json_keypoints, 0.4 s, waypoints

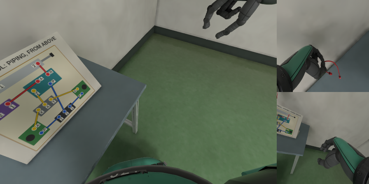R 428 -313 1141, 13 30 -95, 82 50 27, 31, tips 15 24 124, 24 69 125, 6 70 125, -10 40 66, -21 39 60. L 502 665 1134, 4 0 -100, -81 -58 -3, 0, tips 17 -38 107, 19 -51 108, 6 -45 63, -10 -43 56, -22 -42 51. Base. Head -11 49. Camera 117 -15 1315, 57 -13 -81, -20 -98 2
{"right": {"points": [412.4, -348.9, 1254.7, 406.8, -325.8, 1134.4, 448.9, -300.2, 1148.2], "thumb": [15.2, 23.7, 123.9], "index": [23.7, 69.5, 125.0], "middle": [6.3, 70.2, 124.9], "ring": [-9.7, 40.2, 66.2], "little": [-21.4, 38.9, 59.7]}, "left": {"points": [496.8, 665.0, 1253.8, 494.0, 658.7, 1133.5, 510.2, 670.4, 1134.2], "thumb": [17.2, -38.4, 106.8], "index": [19.1, -51.5, 108.1], "middle": [6.4, -45.0, 62.7], "ring": [-9.9, -43.1, 55.9], "little": [-21.8, -41.5, 51.1]}, "base": [0.0, 0.0, 0.000], "head": [-0.199, 0.852]}

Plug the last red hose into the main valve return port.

{"right": {"points": [412.4, -348.9, 1254.8, 406.7, -325.9, 1134.4, 448.9, -300.2, 1148.3], "thumb": [15.3, 23.6, 123.9], "index": [23.7, 69.4, 125.1], "middle": [5.6, 70.9, 125.0], "ring": [-10.0, 40.1, 66.8], "little": [-20.4, 38.8, 59.5]}, "left": {"points": [492.2, 619.4, 1339.2, 493.1, 613.3, 1219.0, 510.6, 623.6, 1220.3], "thumb": [18.3, -45.4, 102.7], "index": [20.1, -44.9, 104.0], "middle": [6.4, -45.0, 62.6], "ring": [-10.0, -43.3, 55.7], "little": [-21.2, -41.1, 51.5]}, "base": [0.1, 0.0, 0.000]}
